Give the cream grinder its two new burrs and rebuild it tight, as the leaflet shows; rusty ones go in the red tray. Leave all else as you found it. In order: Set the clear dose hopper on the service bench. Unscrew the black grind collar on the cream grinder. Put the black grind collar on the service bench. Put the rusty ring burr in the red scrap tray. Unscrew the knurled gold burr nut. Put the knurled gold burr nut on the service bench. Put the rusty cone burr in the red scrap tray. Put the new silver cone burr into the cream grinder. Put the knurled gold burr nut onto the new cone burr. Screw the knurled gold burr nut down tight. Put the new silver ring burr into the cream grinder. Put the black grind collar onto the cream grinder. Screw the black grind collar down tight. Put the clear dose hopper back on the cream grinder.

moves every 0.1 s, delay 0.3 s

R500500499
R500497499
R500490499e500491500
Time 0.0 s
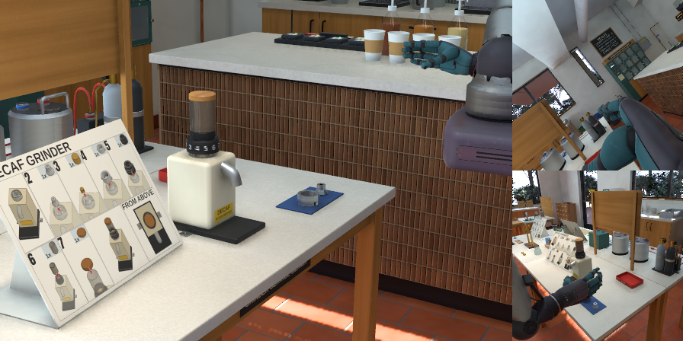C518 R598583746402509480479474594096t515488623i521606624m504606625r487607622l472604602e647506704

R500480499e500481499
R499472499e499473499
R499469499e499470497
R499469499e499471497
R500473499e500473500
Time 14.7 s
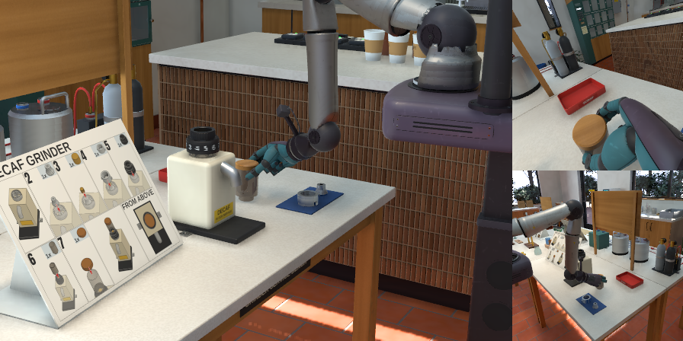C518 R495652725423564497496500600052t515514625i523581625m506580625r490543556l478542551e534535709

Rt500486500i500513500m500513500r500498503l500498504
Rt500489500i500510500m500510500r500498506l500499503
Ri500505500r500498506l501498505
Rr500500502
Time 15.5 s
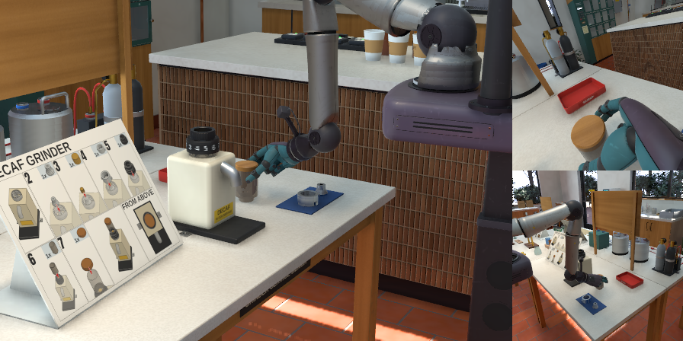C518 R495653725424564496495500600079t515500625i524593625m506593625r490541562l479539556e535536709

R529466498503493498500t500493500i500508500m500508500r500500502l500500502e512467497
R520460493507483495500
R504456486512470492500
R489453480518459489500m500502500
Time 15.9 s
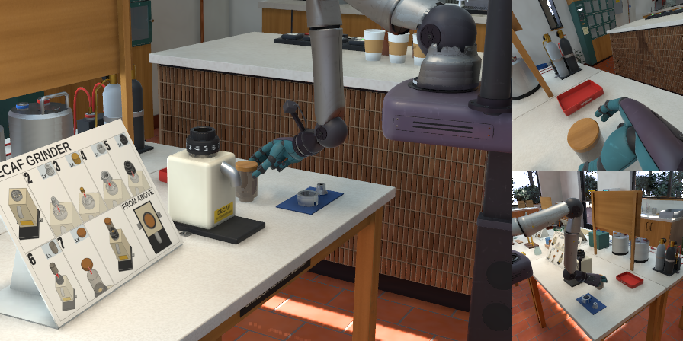C518 R500648725424565496495500600079t515500625i524593625m506593625r490541564l478539558e537532710

R478450474522451489500
R472449471524447490500
R470450468524446492500
R468452466523445493500
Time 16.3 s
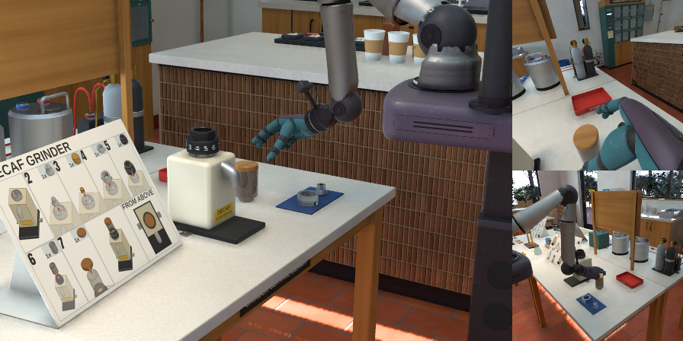C518 R503634721432572483466489593094t515493624i524601625m506601625r490541566l478539559e540516704

R465456463522445492500e506464458
R462462460521445491500e500473457
R459470457522445490500
R457479453523445490500
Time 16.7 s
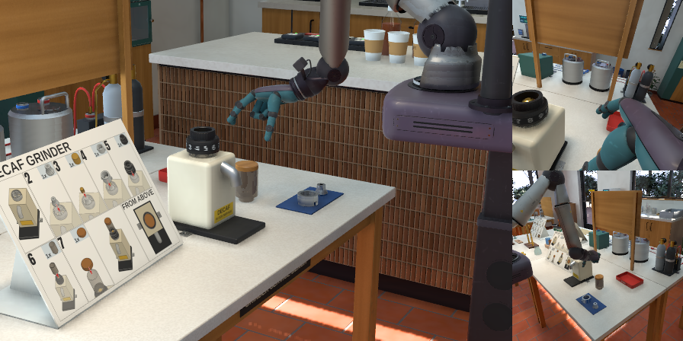C518 R494618709456585470417475550094t515493624i524601625m506601626r490541566l478539559e543499691

R458487453524447491500
R461495454524450493500
R469501462521459496500
R480505473515471498500
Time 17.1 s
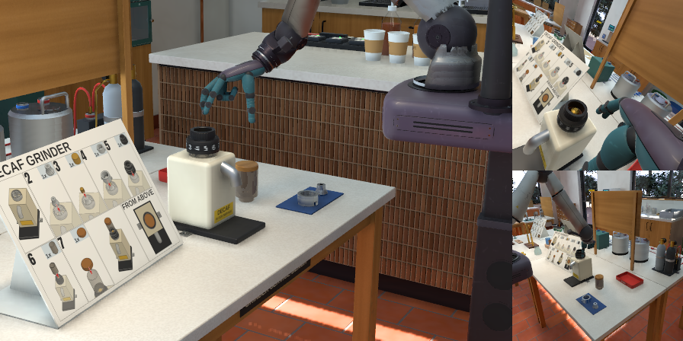C518 R481608695486596475403481482094t515493624i524601625m506601626r490541566l478539559e541491676

R490506485509484500500
hold
hold
R501499500500499500500
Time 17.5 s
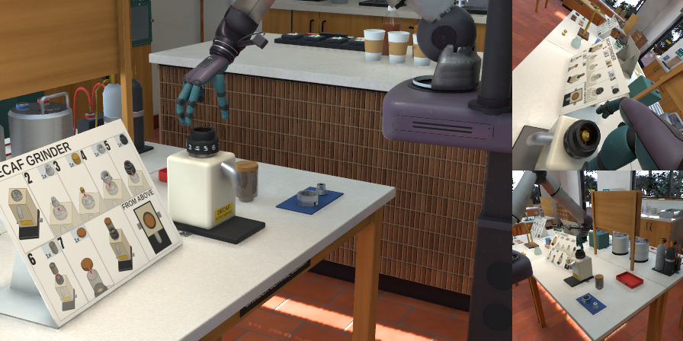C518 R469607682500600497425498434094t515493624i524601625m506601626r490541566l478539559e534493665

R501499500
hold
R501500501t500503500i500497500m500497500
R502505501t500505501i500497501
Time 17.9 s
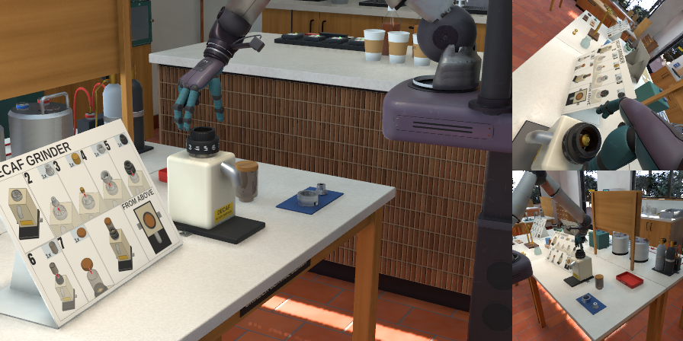C518 R468608681500600500429500430094t515493624i524601625m506601626r490541566l478539559e533494664

R502511501t500502500i500498500
R502519501t500506501i500497500m500497500
R502524501t500499499i500499499m500499500
R502524500t500506501i500499501m500496500r500500499l501500499
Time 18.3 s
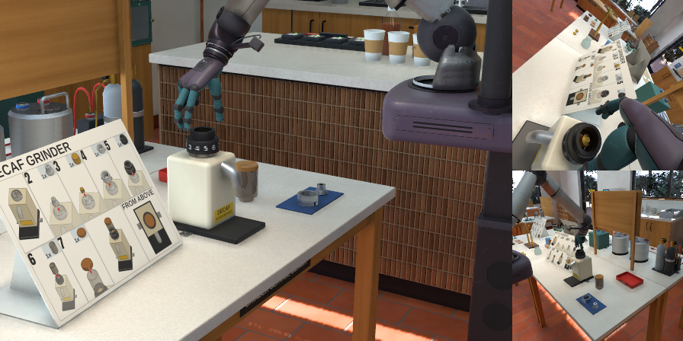C518 R468609681500600500429500429089t515496625i524599626m506599625r490541566l478539559e533494664

R502520500t500502499i500496500m500494500r500500501l501500500
Rt500509500i500490500m500488500
R501505500500499500500t500507499i500492499m500489500
Rt500507499i500492499m500500499
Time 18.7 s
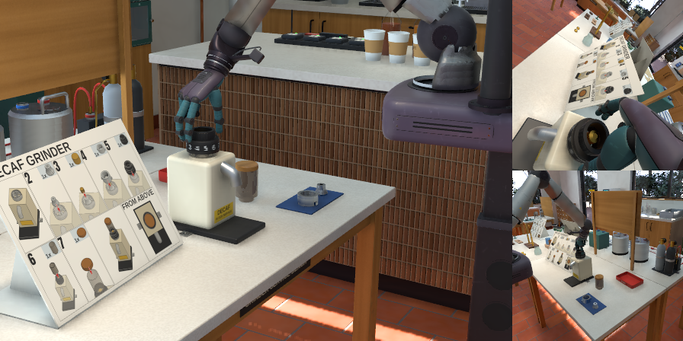C518 R469616681501600500429501429084t515498625i524597626m506597625r490541565l478539559e529498666

Rt500504500i500501500m500498499r500500499
Rt500513501i500498501m500493500r500500497l500500497
Rt500520500i499493501m500489499
Rr500500497
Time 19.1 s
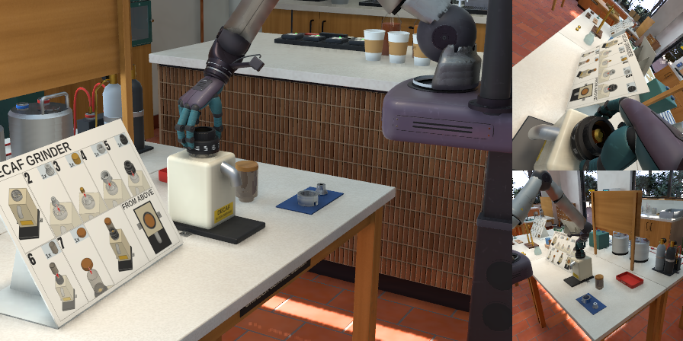C518 R468619681500600500430500429070t515504624i524589625m506589625r490541566l479539559e528500667

Rt501520498i499490500m500487498r500500497l501500498
Rl501501498
Rr500500497l501501498
Rr500500497l500500498
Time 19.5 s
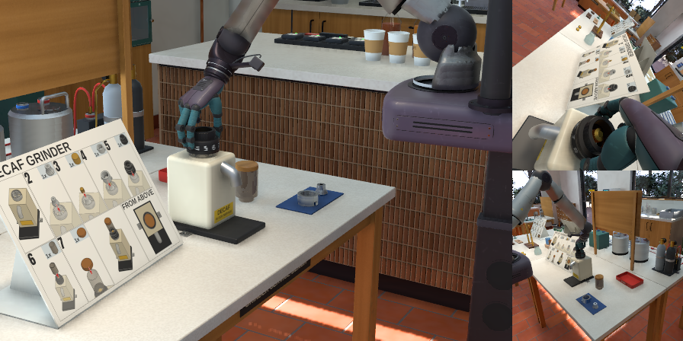C518 R469619681501600500430501429068t515506625i523589626m506589625r490541562l479539556e528500667

hold
Rr500501497l500500498
hold
R502500501
Rr499501499l500501499
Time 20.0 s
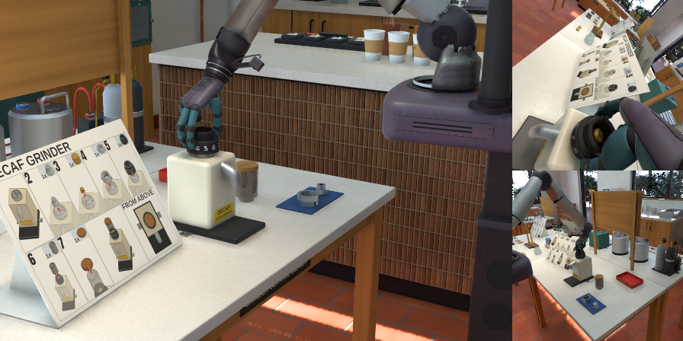C518 R468619681501600500430501429068t515506625i523589626m506588625r491540559l479540553e528500667

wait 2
Rt500521499r500501499l500501499
R502499501500498500500
R503499501500491500500
R502499501500482500500
R502499501500465500500
R502499501500450500500
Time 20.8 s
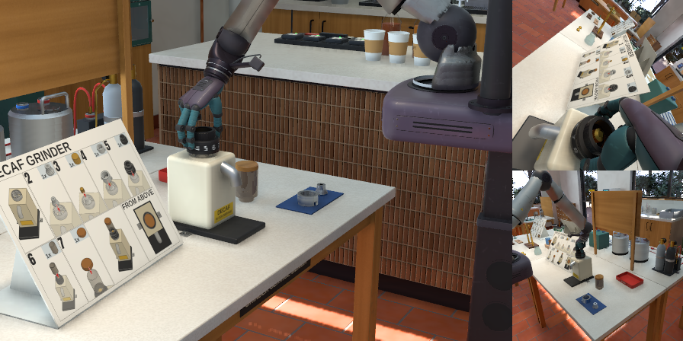C518 R469619681500600500431500428068t515506625i523589626m506588625r490543556l478542551e528500667

R502499501499439500500
R502499501499435500500
R502499501500434499500
R502499501500435499500
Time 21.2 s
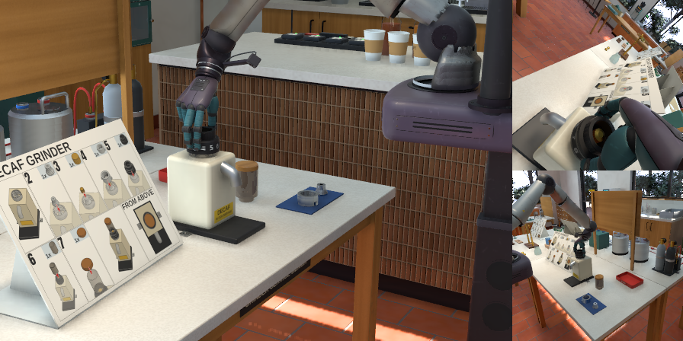C518 R469619681500600501468501405068t515506625i523589626m506589625r490543556l478542551e525505669

R502500501500435499500e476537472
R502500501500435499500e476536456
R502500501500434499500t503520499i500491500e479534439
R502499500500434499500e484531431
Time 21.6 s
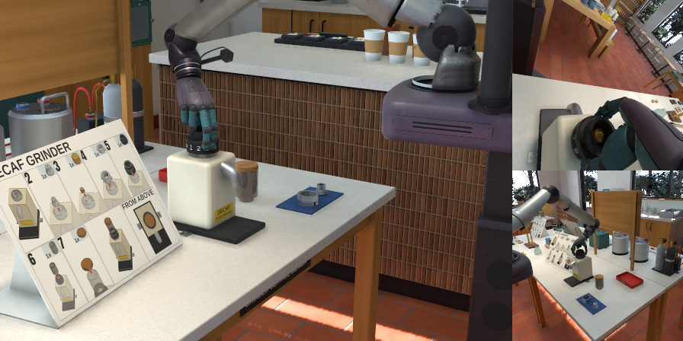C518 R469619681499600500544500410068t514506625i523589626m506589625r490543556l478542551e517517668

R502499500500434499500e491528423
R502500500501434499500t504522499m500488499e499526417
R502499501501434499500e508526413
R502499501501434499500e516529412
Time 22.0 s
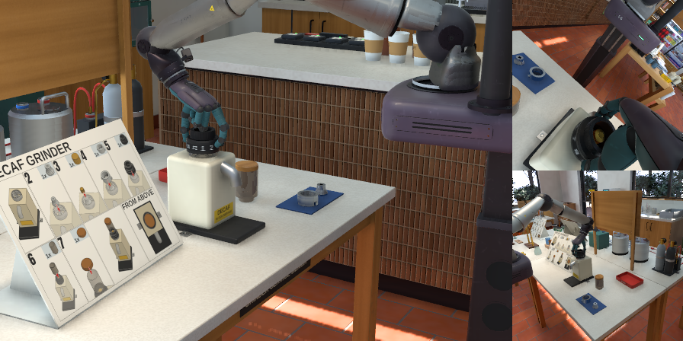C518 R469619681500600500594500467068t514506625i523588626m506588625r490543556l478542551e510528650

R502499502500434500500e524533413
R501499502501434500500e530524422
R501499502501434500500e534507435
R501499501501433500500t499522498m500490499e534495448
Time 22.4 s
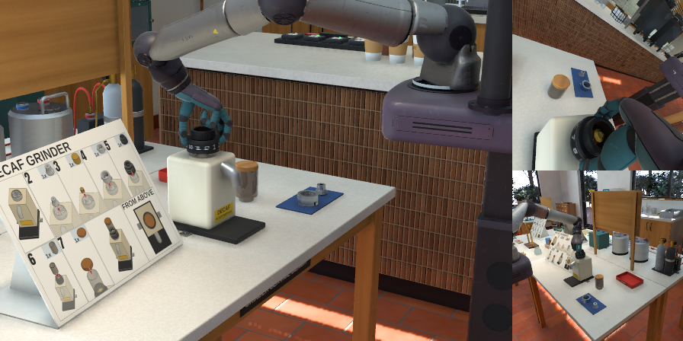C518 R469619680500600499590500543068t516505625i523588626m506587625r490543556l478542551e511536622

R501499501501434500500
R501499501501436500500
R502498501501448501500
R502498501501462501500t500517499i500494500m501492499
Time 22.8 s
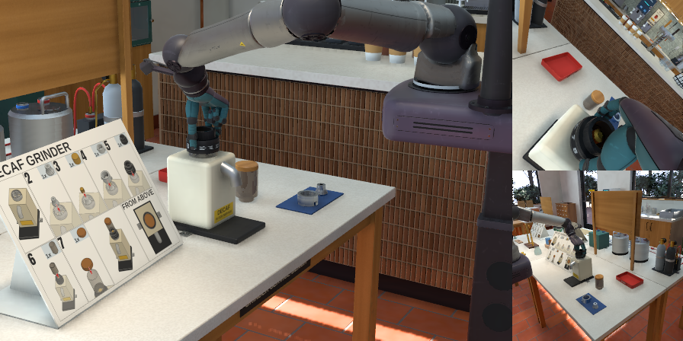C518 R469619681500600498534501594067t516505625i523588626m506587625r490543556l478542551e522539599

R502498501501478501500t500506500i500498500m500497500
R502498501501489501500t500499500i500501500m500501500
Rt500497500i500503500m499503500
Rt500496500i500505500m500505500
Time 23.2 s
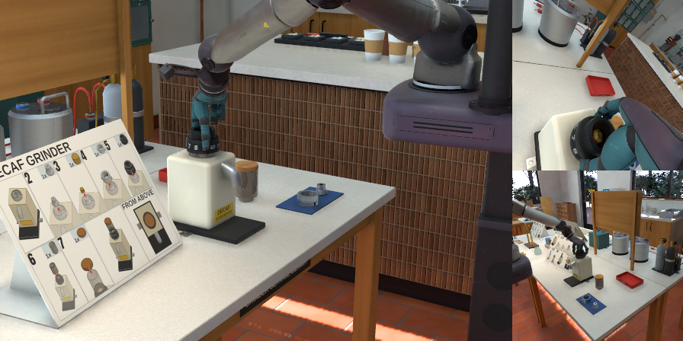C518 R469619681501600499476501597068t515505624i524588626m506587625r490543556l478542551e528526596

Rt499492500i500509500m500510500r500500503l500498504
Rt499494500i500506500m501508500r500499504l500499503
Rt500497500r500498507l501498506
Rr500499504l500499503
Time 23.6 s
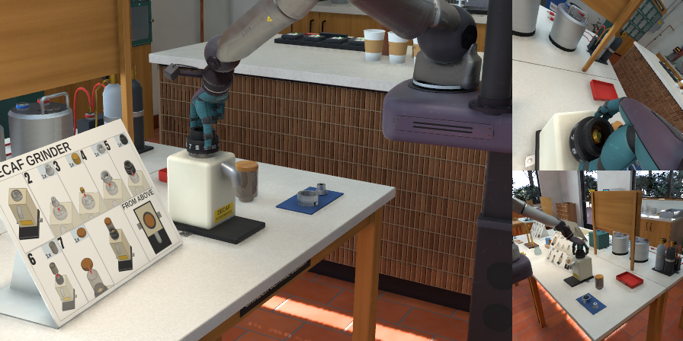C518 R469619681500600500470500595077t516500624i524592626m506592626r490543556l478542551e529522597

R501500500500504500500i500501500r500501503l500500503
R501500500500512500500r500500502l500500502
R501500500500527500500
R501499501500545500500r500500502
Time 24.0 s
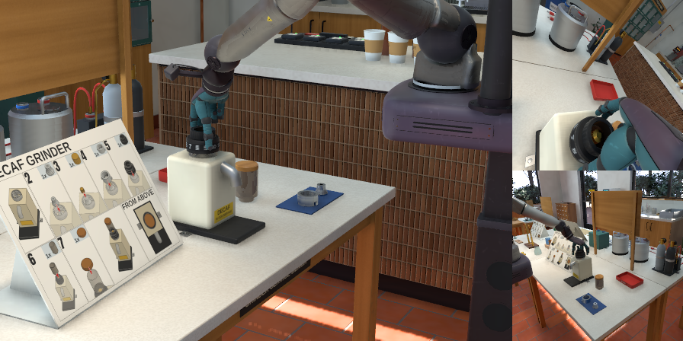C518 R469619681500600500470500595087t515495624i524597626m506598626r490541563l478539556e529522597

R501499500500559500500r500500502l501500501
R501499501500566500500r500499501
R502499501500568500500r500499501
R502499502500569500500
